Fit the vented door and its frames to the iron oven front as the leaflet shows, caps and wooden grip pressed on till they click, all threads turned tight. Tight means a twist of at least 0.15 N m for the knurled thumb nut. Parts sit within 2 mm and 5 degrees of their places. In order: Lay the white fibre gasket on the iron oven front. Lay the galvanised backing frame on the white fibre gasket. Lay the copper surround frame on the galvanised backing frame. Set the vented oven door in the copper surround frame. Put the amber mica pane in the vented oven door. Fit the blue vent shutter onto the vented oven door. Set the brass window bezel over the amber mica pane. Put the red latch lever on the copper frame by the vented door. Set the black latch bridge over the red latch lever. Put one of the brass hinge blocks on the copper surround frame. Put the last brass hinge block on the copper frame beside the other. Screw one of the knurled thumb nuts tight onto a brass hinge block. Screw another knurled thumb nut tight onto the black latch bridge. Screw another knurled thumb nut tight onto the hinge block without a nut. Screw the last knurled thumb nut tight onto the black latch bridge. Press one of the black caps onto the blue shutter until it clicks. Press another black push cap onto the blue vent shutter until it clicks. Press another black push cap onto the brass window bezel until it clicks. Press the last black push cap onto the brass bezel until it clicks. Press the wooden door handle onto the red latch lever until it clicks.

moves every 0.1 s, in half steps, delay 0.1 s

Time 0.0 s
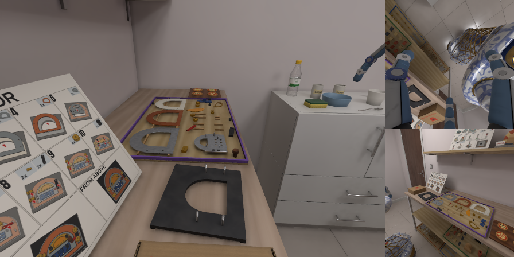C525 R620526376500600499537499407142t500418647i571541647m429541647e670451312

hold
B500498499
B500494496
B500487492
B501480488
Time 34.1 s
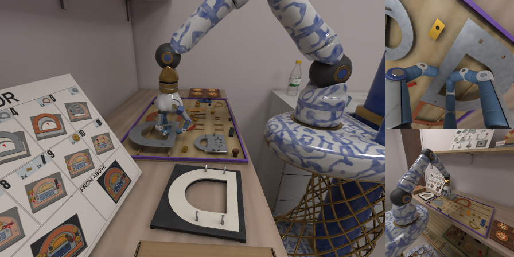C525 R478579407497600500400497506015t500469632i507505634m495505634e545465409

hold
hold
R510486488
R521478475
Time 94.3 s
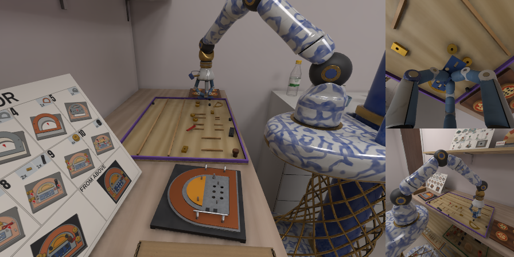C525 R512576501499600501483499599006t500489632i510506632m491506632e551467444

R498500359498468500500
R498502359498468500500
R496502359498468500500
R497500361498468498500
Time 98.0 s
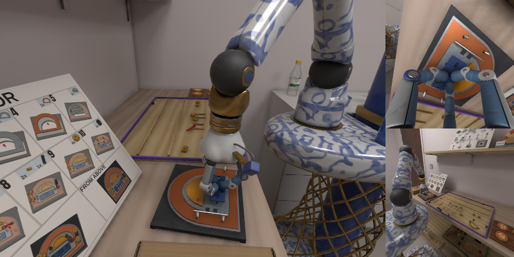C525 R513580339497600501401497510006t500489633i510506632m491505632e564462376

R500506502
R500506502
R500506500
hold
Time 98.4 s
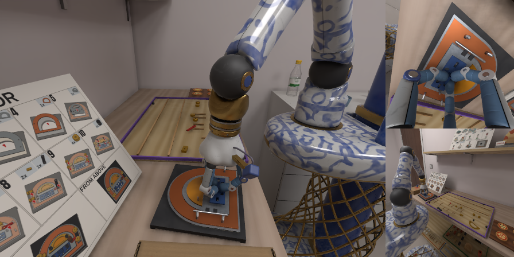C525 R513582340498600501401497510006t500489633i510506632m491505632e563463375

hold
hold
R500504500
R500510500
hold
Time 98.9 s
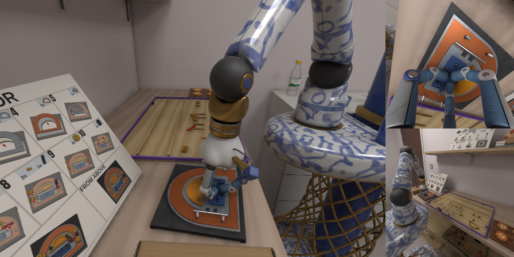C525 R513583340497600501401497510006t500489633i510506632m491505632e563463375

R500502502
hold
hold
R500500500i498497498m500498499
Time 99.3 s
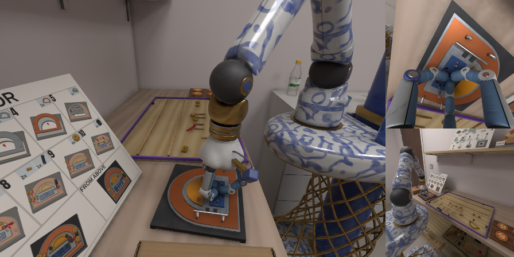C525 R513583340497600501401497510006t500489633i510506632m491505632e562463375

Rt500501500i499499500m500499500
Rt500499500i501500500m499500500
Rt500498500i501501500m499501500
Rt500498500i502501500m498501500
Rt500498500i503501500m497501500
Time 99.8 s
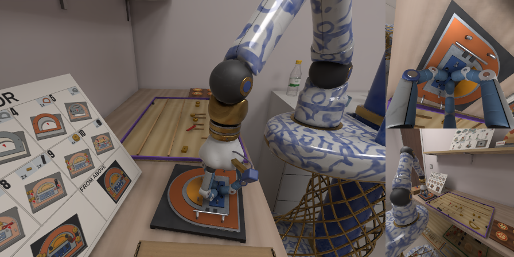C525 R513583340497600501401497510009t500486633i511507633m490506632e562463375

Rt500498500
Rm498501500
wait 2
R500498500
R500490500
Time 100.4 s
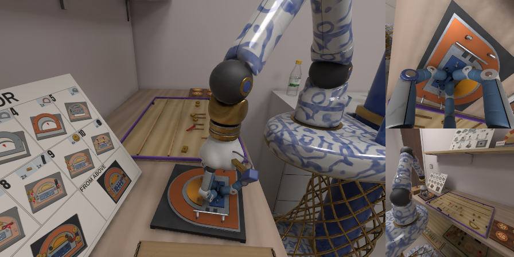C525 R513583340497600501401497510014t500485633i513507633m487507632e562463375

R500480500
R500476502500500498500
R500478502497500496500
R500486500
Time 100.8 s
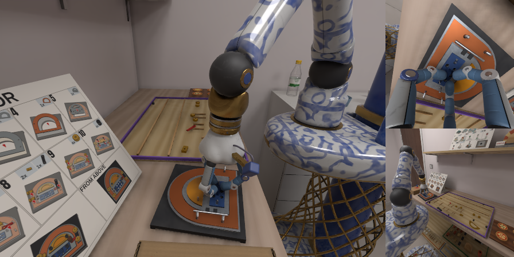C525 R513579340499600500401499510014t500485633i513507633m487507632e563462377

R500494500500500498500
hold
hold
R503494520500496500500t500498499i502502500m498501500
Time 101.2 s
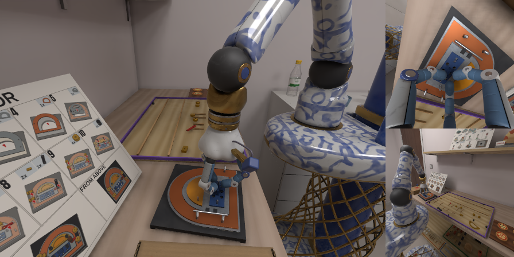C525 R513578340500600500401500510014t500485633i513507633m487507632e563461377

R506486542500492500500t500492499i507504500m493504500
R509488576500486500500t500487500i512507500m488507501
R512494601500482500500t500484502i515509503m485509503
R515498623502478498500t500488503i512507504m488507504
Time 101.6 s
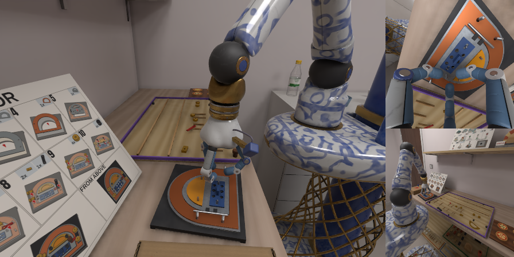C525 R514576354499600500400499501038t500472633i523513633m477513633e565456386

R519500635502476498500t500493503
R520502639502476500500
R518500639502476500500
R518500641502476498500
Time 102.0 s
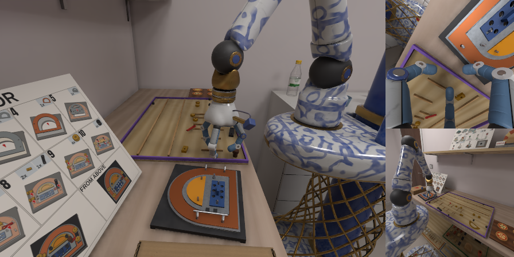C525 R518576382499600499401499484053t500465636i530517636m470517636e569450400

R518500641502476498500
R520500641502476500500t500499501
R518500639502474500500
R518500641502474500500
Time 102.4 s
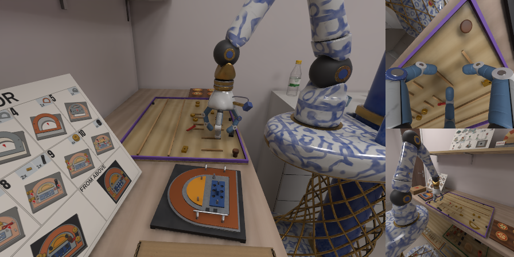C525 R521576411499600499406499467054t500465637i530518636m470517636e572447413

R518500641504476497500
R518498639504476497500
R516498641502476500500
R516500641502476500500
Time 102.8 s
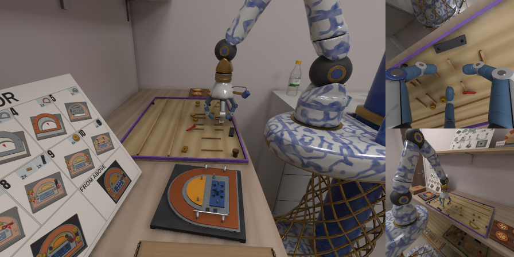C525 R525576440499600498413499451054t500465637i530518636m470517636e573447425

R518500639502476498500
R516498641502476498500
R516498641502476500500
R518498641504476499500
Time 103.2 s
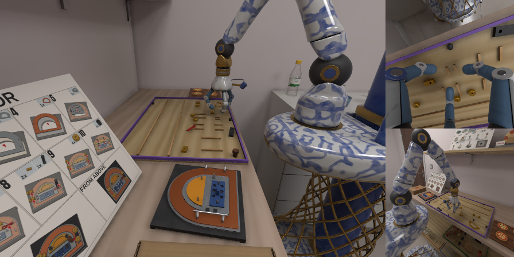C525 R528576465500600498422499438054t500465637i530518636m470517636e572450434

R518498641504474499500
R518498639502476500500
R517500637502476500500
R515506623502480500500
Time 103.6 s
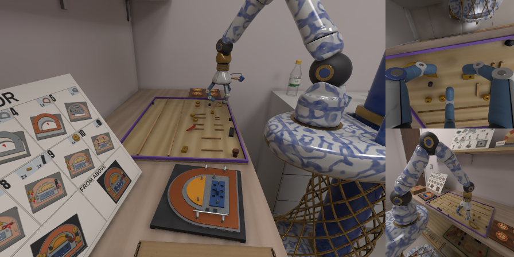C525 R532576498500600498436498423054t500465637i530518636m470517636e572457453

R510514600502482500500
R505524562
R502530530502494500500
R499522508
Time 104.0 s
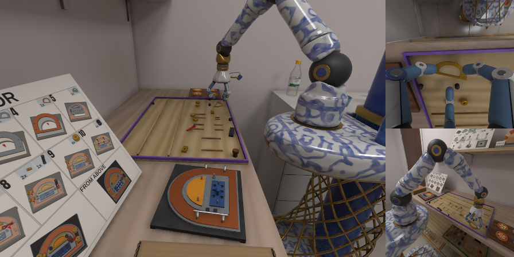C525 R534581512500600498443498418054t500465637i530518636m470517636e571464462

hold
hold
hold
hold
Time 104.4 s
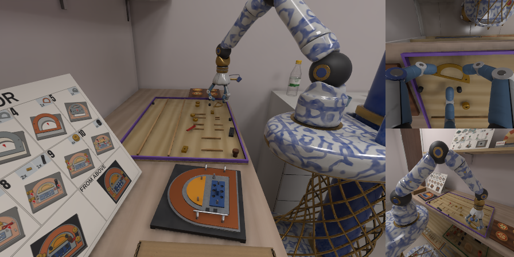C525 R534582512500600499443499418054t500465637i530518636m470517636e571465463

R502512500498502500500
R504522499
R502526500498502502500
R500520500
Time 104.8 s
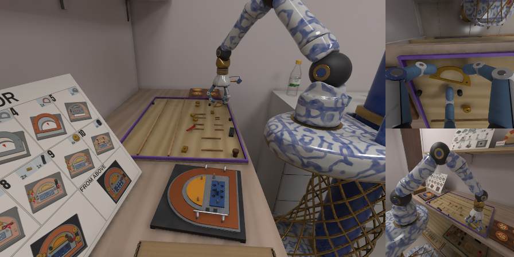C525 R534586512499600498442498419054t500465637i530518636m470517636e570466465

R500510500
hold
R500502500
hold
Rt500501498i499499498m501499498
R500504500t500503498i497498499m503498499
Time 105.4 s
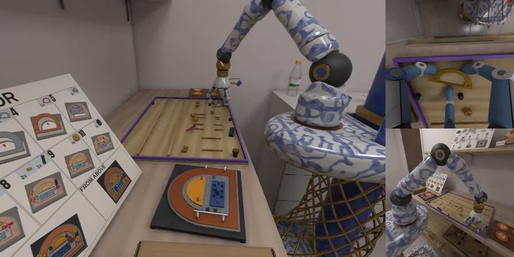C525 R534587512499600498442498419053t500465636i530517636m470517636e570467465

R500506500t500504498i496497498m504497498
R500506500t500504499i496498499m505498499
R500506498i496498499m504498499
Rt500502499m503499499
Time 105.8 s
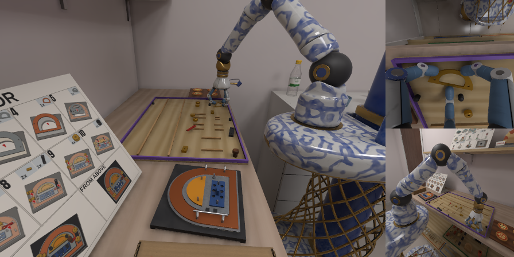C525 R534588512499600498442498419044t500469634i526515634m474515634e570467465

Rt500503497i496498497m503498497
Rt500504497i495498496m505498496
R500502500
R500492500502500500500
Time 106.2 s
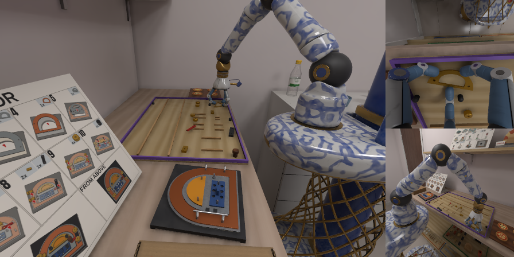C525 R534588512499600498442497419044t500470632i526514633m473515633e570467466

R500480500i496499498m505497498
R500474500504500499500
R500476500i495500498
R500486500502500498500m506496497
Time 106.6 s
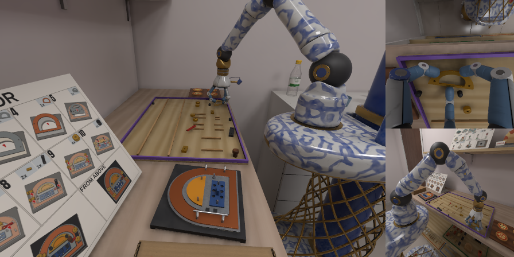C525 R534584512499600500442499419043t500471632i526513632m473515633e571465463

R500494500t500502500
Ri495501499m506497497
hold
R500496498
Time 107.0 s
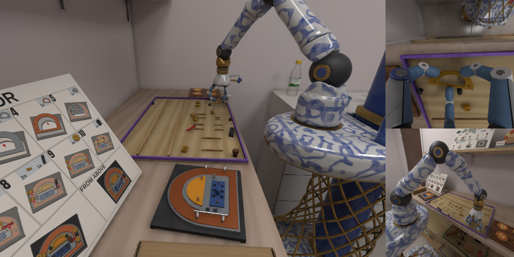C525 R534583512500600500442500419043t500471632i526514632m473515633e571465463

R499480494500504500500
R497464480500510500500
R492464445500526500500t500501499
R485476407500544500500
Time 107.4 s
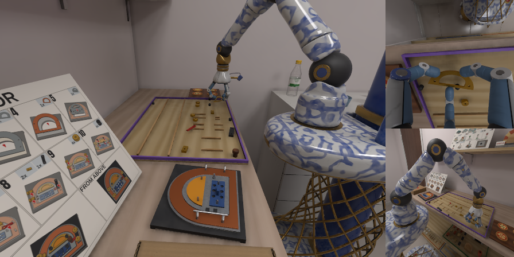C525 R533578507500600500435500424043t500472632i526514633m473515633e571460457

R479490380500560500500
R475498364498568500500i495501498
R474500358498570500500
R474500356498572498500
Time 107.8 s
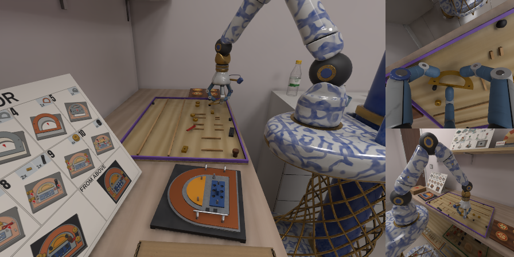C525 R529576480501600500408501461043t500471632i525515633m473515633e569453441

R474500356500572498500
R472502357500572498500
R472500359498570500500
R472500359498570500500t500501500e492494426
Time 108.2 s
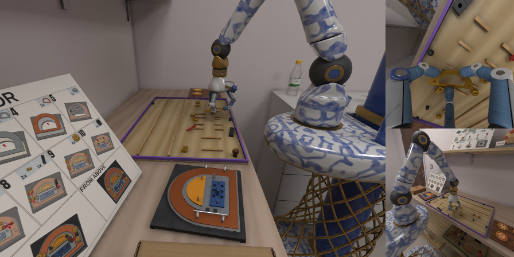C525 R523576451503600500401503511043t500471632i525515632m473515633e568450425

R472500359498572498500m507498497
R470500359500572498500
R468500359500572498500
R468500357500572498500
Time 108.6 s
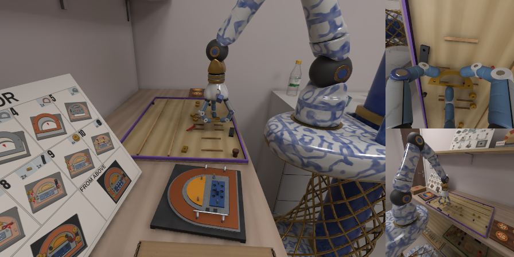C525 R518576422504600500419504559043t500471632i525515632m473515633e566450410

R468500359500572498500
R468498359502572498500
R468498363502570498500
R467498363502570500500
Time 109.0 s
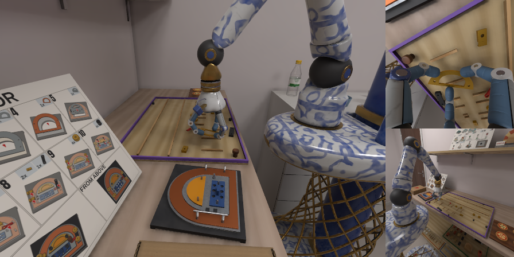C525 R511576393507600500458503591043t500472632i526515632m473515633e564453394

R467500363502572500500
R467500363502572498500
R467500365502572498500
R467498369504570499500
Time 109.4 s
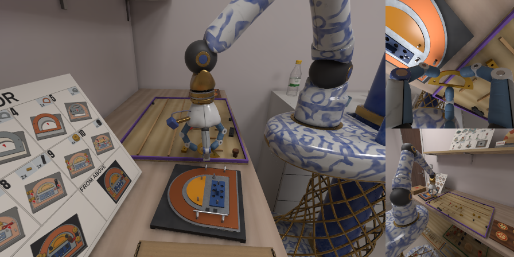C525 R505576364508600499507500600043t500472632i526515632m473515633e563461378

R471500383504564499500m508498496
R476504402502552500500
R483512434500536500500
R490516461500522500500m507498497
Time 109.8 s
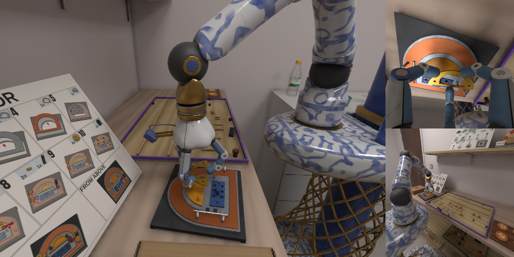C525 R500578343509600499543497590044t500472632i526515633m473516633e561471366

R494512485
hold
R500500502498500500500
hold
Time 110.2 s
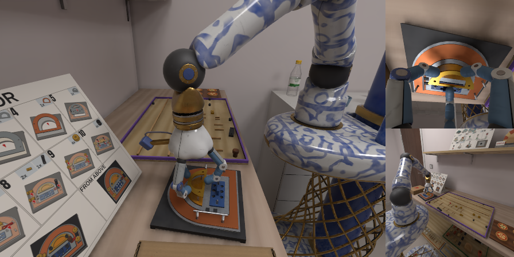C525 R500579341509600499547497588044t500472632i526515633m473516633e560473365

Ri495499498
R498500500500500502500
hold
R498500500503500504500
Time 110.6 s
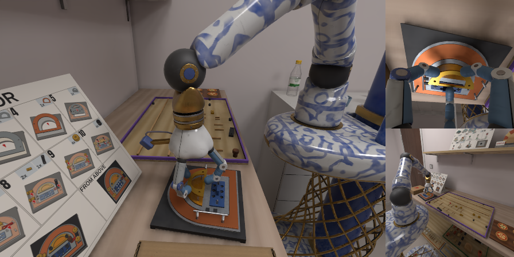C525 R500579341508600499548497588043t500471632i526515633m473516633e561473365

Rm507498497
R500500498503500504500
R498502498
R498502500502500502500
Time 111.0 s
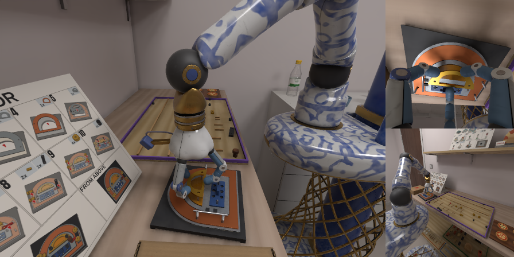C525 R499580341506600500548497588043t500471632i526515633m473516633e562473364

R498502500502500502500
R500502500
R500506500500500502500
R500508500
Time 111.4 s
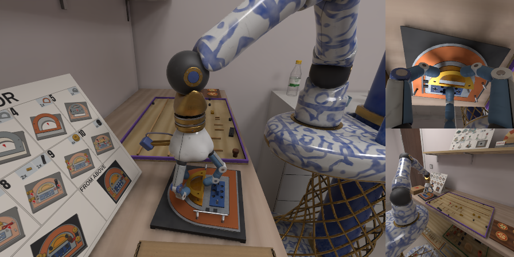C525 R499581341505600501548497588043t500471632i526515633m473516633e562473363

R500508500
R500508500
R500506500
hold
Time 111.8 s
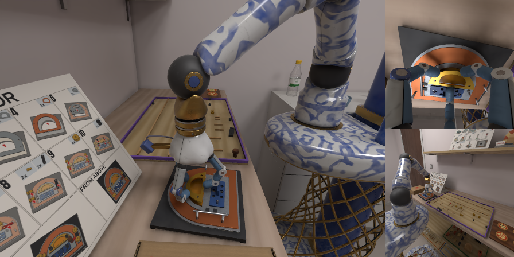C525 R499582341505600501548497588043t500472632i526515633m473516633e561474363

Rt500501499i495498498m505497498
Rt500501499
hold
R500500500
hold
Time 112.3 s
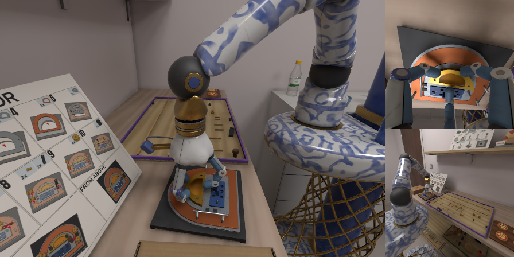C525 R499582341505600501548497588042t500473631i526514632m473515633e561474363

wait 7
R498500500
hold
hold
R500500500
hold
R502502500
hold
R502500500500502500500
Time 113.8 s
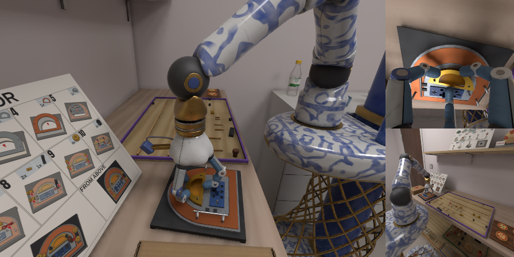C525 R499583341504600501548497588042t500473631i526513632m473514632e561474363

R502500502500500500500
R500500502500498500500
hold
hold
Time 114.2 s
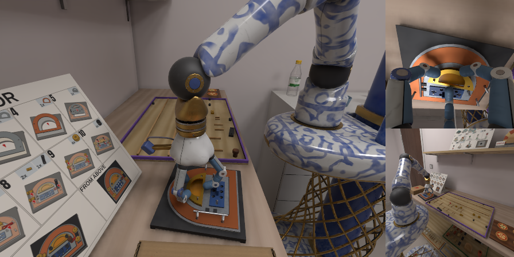C525 R499583341504600501547497588041t500473631i526513632m473514632e561474363

R498500500500502500500
hold
hold
hold
hold
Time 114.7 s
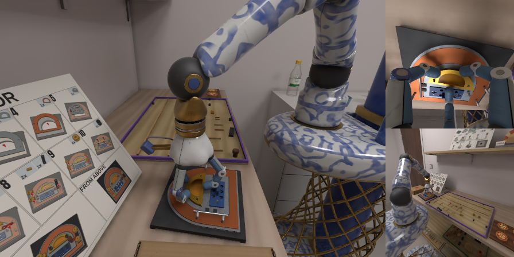C525 R499583341505600501548497588041t500473631i526513632m473514633e561474363

R500502500
hold
R500502500
hold
hold
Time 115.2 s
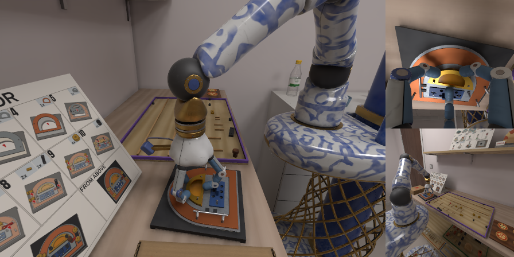C525 R499583341505600501548497588041t500473631i526513632m473514633e561474363

Ri496500498
R500500500t500497502i499502501m502500500
Rt500494504i503503503m498502502
Rt500494503i504504503m497503503
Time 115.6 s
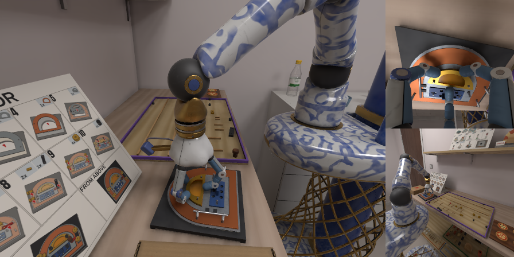C525 R499583341504600501548497588043t500471633i526515633m473515633e561474363

Rt500495502
hold
hold
hold
R500494500m498501501
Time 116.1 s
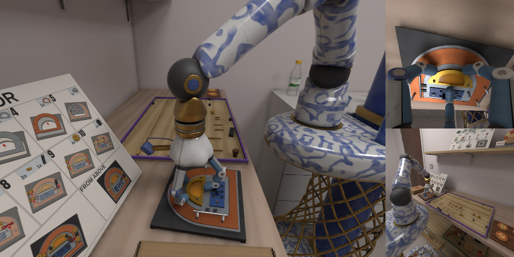C525 R499583341505600501548497588051t500466635i530517635m471516635e561474363

R500482500m498502501
R502474500499498504500m499501500
R502474502497498508500t500499501
R502480502497500508500
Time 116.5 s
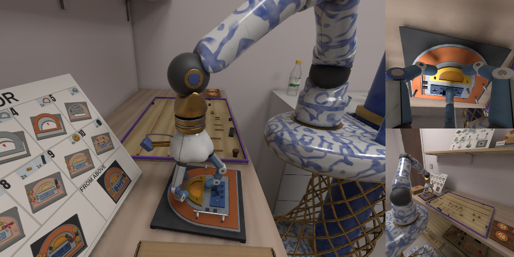C525 R499580341503600501547498588053t500466635i530517635m470518636e563471364

hold
hold
hold
R498496516500502500500t500506497i495497497m505497497
